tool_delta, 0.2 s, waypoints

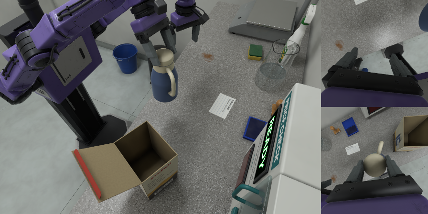R -13 378 475, 34 88 -32, -69 0 -73, 62. L 64 474 672, 0 100 0, -88 -1 -48, 94. Camera 718, -5 80 60, 100 6 0

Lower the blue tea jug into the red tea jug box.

R517563455507504488490 L500502499500500500500
